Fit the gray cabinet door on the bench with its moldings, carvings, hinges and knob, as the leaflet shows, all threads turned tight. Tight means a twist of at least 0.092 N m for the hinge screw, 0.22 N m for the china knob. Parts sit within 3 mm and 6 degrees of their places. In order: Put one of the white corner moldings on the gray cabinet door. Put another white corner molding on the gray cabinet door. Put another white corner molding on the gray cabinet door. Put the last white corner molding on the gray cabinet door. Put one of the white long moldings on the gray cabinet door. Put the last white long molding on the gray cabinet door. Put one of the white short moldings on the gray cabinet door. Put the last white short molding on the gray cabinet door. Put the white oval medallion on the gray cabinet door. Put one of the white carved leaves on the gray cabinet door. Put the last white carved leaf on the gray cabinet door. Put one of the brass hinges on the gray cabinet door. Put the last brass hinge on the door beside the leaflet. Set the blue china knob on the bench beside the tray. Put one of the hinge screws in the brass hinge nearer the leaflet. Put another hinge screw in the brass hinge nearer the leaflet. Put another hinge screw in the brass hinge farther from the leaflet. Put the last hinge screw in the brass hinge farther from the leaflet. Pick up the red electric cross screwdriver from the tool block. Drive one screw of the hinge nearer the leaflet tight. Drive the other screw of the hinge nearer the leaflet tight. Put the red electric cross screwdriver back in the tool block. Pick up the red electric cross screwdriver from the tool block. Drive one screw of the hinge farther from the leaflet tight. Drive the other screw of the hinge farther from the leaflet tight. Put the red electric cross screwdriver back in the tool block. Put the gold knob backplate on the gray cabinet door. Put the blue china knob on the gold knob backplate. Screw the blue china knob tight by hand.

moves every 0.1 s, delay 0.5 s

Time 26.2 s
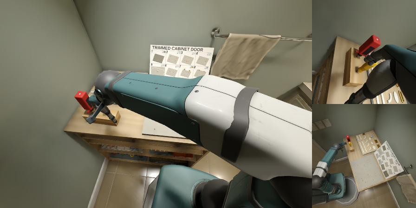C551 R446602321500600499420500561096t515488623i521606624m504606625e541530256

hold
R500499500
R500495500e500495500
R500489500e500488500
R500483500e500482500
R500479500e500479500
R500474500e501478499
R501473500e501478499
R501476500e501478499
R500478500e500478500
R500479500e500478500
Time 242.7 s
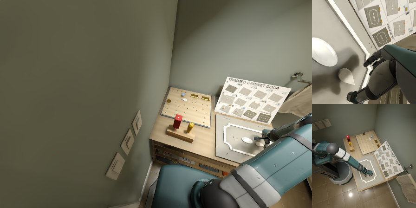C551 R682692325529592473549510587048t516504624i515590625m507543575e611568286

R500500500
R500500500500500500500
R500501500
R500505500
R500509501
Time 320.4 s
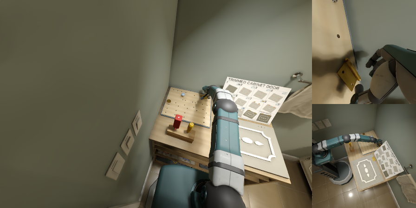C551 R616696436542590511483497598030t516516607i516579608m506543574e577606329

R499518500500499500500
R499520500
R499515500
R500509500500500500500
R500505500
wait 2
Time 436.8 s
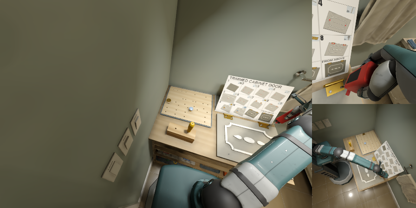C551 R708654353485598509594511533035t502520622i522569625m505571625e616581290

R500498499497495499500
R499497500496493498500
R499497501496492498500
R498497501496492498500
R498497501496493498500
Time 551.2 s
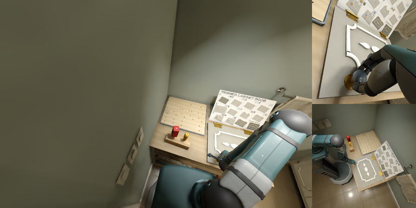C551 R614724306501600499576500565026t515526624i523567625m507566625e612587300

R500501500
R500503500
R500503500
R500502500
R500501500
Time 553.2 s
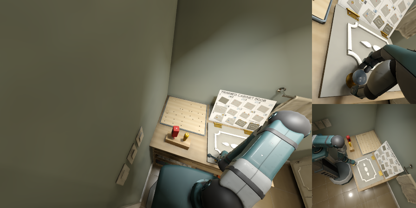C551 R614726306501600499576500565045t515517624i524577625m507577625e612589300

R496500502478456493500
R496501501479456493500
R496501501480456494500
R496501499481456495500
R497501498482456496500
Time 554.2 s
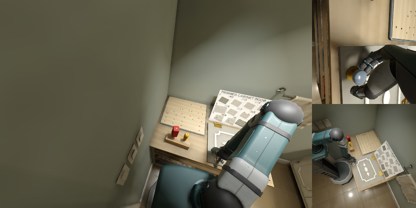C551 R613726307552580470471549582045t515517624i524577625m507577625e603581306

R502500496489458502500
R502501496490459503500
R503500496491459505500
R503500497493468505500
R502500499497484503500
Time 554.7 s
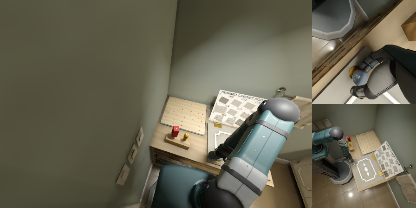C551 R613726306568573499429567523045t515517624i524577625m507577625e601580307

hold
hold
R499500500
R498500499500500500500
hold
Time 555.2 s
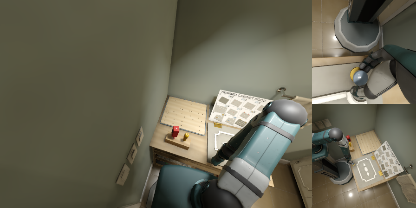C551 R613727306551580532432560458045t515517624i524577625m507577625e604579304

hold
hold
Rt500506500i500495500m500495500
hold
Ri500495500m500495500
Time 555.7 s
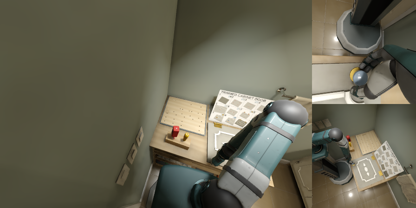C551 R613727306551580532432560457045t515517624i524577625m507577625e604579304

Rt500505500i500495500m500495500
Ri500496500m500495500
Rt500501500i500495500m500495500
Rt500499500i500495500m500495500
Ri500495500m500495500
Ri500495500m500495500
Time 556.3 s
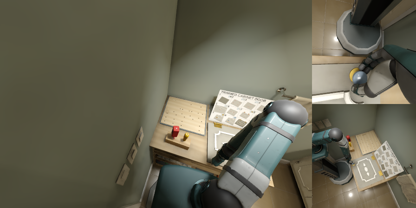C551 R613727306551580532432560457035t515522624i524572625m507572625e604579304

Ri500495500m500499500
Rt500506499i500499500m500498499
Rt501513497i499497498m499495497
Rt501515497i499495498m499493497
hold
Ri499494498
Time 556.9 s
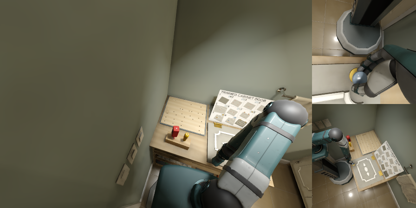C551 R613727305551580532432560457026t515522625i524563626m507564626e604579304

Rm500492497
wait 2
R499500503500523500500
R499500505500547500500
R499500507500558500500t501514497i499493498
R501500507500559500500t502516496m500491497
R502500506500558500500t502517495i499492497m500490496
R504501506500559500500t502518495i499491497m500489496
R505501505500559500500
R506500503500559500500
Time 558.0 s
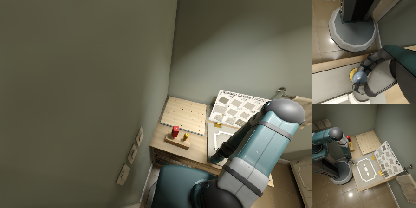C551 R613727306558580515423560480023t515525624i524563625m506564625e602579306

R507500502500559500500
R507500500500559500500
R507500499500559500500
R506500497500559500500
R506500495500559500500
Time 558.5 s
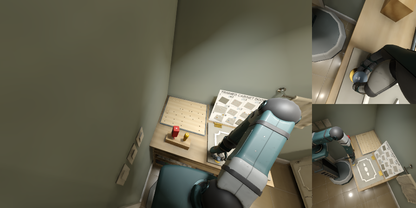C551 R613727307542580457444560557023t515526624i524563625m507564625e602580307

R505500494500558500500
R504500493500559500500
R503500492500559500500
R501500492500558500500
R500500492500558500500
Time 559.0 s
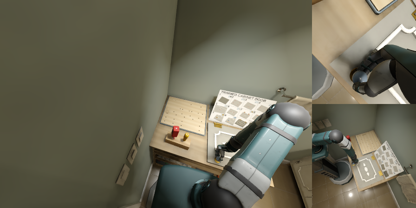C551 R614727307483580442522560577023t515526624i524563625m507564625e607581302

R498500492500559501500
R497500492500559501500t503517495
R495500493500559501500
R494500494500559500500
R493500495500558500500
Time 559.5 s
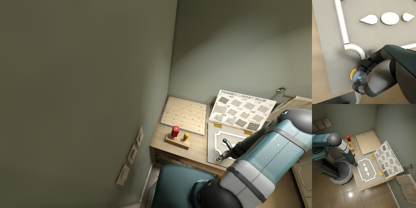C551 R615727307442580486578560520023t515526624i524563625m507564626e612580296

R493500497500558501500
R493500498500558501500
R493500500500558500500
R493500501500558500500
R494499502500554500500
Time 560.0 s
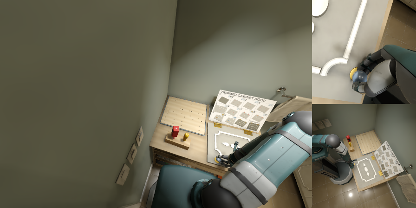C551 R614727305459580544555560442023t516526624i525563625m507564626e613579294

R496499502500535501500
R499500501500514501500t501512497i498493498m499491496
hold
R500499500500500500500
Rt501509499i499495499m500494498
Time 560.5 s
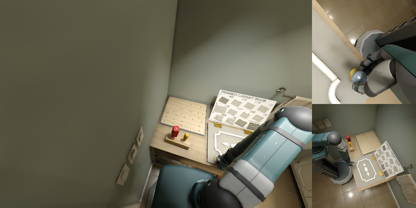C551 R613727305523580556470561426023t516526624i524563625m507564626e608579301

R500500500t500503499i500498499m500498499
Rt500499500i500501500m500501500
Rt500497500i500503500m500503500
Rt500495500i500505500m500505500
Rt500494500i500508500m500508500
Rt500498500i500506500m500506500
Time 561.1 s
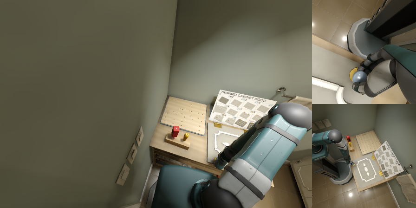C551 R613727305534580550455560434024t516525624i524564625m506564625e607579302

Rt500501500i500503500
R500500500500496500500
R502500499500477500500
R505500498500456500500
R507500498500445500500
R507500499500442500500
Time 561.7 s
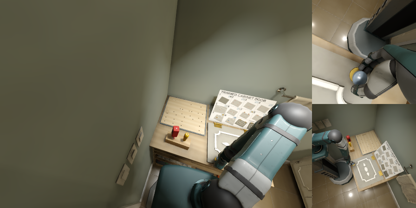C551 R613727305534580550455560434038t515520624i524572625m506572626e607579302

R507500502500442500500
R506500503500442500500
R505500504500442500500
R504500505500441500500
R504500506500441500500
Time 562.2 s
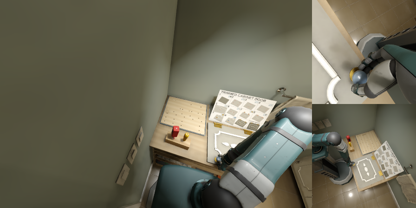C551 R614727305498580560502560420036t516521624i524572625m506573625e610579298

R502500506500442500500
R500499506500442500500
R499499506500442500500
R498500507500442500500
R497500506500442500500
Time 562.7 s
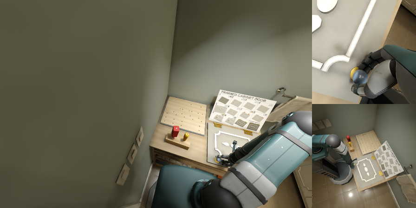C551 R615727306447580528570560463036t516521624i524572625m506573625e613580294

R495500505500442500500
R494500503500442500500
R494500502500442500500
R494500501500442500500
R494500500500442500500
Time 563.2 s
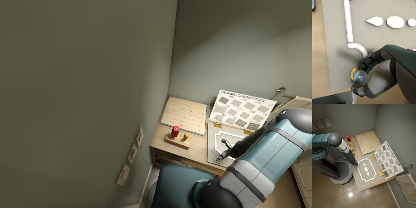C551 R614727307449580468567561542036t516521624i524572625m506573625e611581297

R494500499500442500500
R494500497500442500500
R495500496500443500500
R495500495500443500500
R497500494500442500500
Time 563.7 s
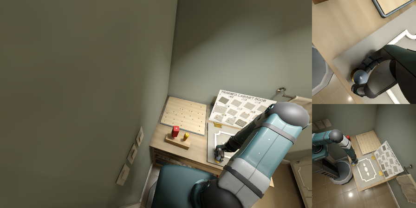C551 R614727307503580440496560580036t516521624i524572625m506573625e606581303

R498499494500442500500
R500499494500442500500
R501500493500442500500
R502500494500446500500
R501500496500465500500
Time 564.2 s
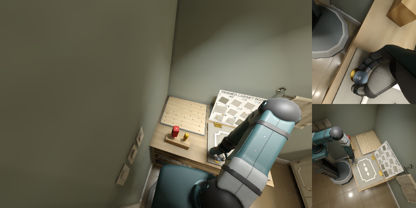C551 R613727306553580472429560537036t516521624i524572625m506573625e601580307

hold
hold
R500500501500500500500
hold
hold
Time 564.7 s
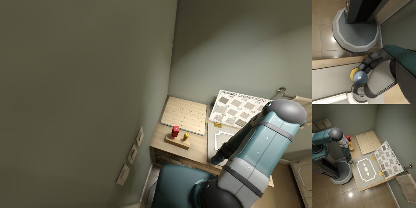C551 R613727306552580531432560459036t516521624i524572625m506573625e604579305

R501501500
hold
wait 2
Rt499505500i500495500m500495500
hold
Rt500505500i500495500m500495500
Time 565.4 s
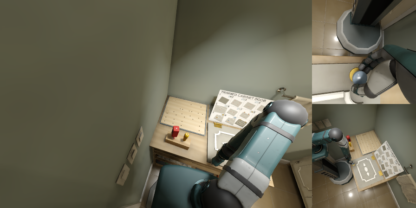C551 R613727306551580532433560457036t516521624i524572625m506573625e604579304

Rt500499500i500495500m500495500
Ri500495500m500495500
Ri500495500m500497500
Ri500495500m500500499
R501500501t500505499i499498499m500497498
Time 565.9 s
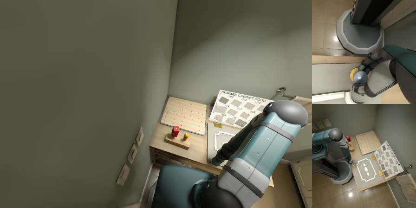C551 R613727306551580532433560457028t515524624i524567625m506568625e604579304

Rt501510498i499497498m500495498
Rt501510498i499496498
Rt501510498i499495498m500493498
Rt501510498i499494499
Rt501511498m499492498
Rt501512497i499493498m499491497
Rt501514497
R500500502500513500500
R499500505500535500500t501515496i499493497m500490496
R499500507500552500500t501516496i499492498
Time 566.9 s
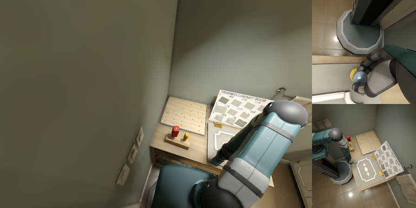C551 R613727306551580532433560457024t515525624i524563625m507565625e604579305

R500500508500557500500
R502500507500559500500
R503500507500559500500
R505501506500559499500t502516496i498491497m499488496
R506500505500558499500
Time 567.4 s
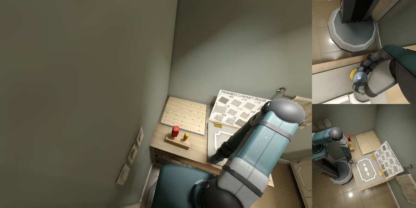C551 R613727306559580508421560488023t515525624i524563625m506565625e602579306

R507500504500558499500
R508500502500559499500
R508500500500559500500
R508500499500559500500
R507500497500559500500
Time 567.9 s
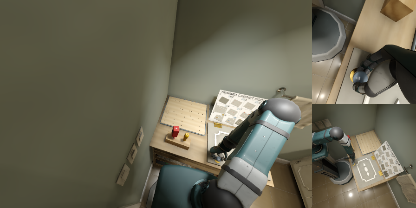C551 R613727307542580457444560557023t515526624i524563626m506566625e602580307

R507500495500559499500
R506500494500559500500
R504500493500559500500
R503500493500558500500
R501500492500559500500
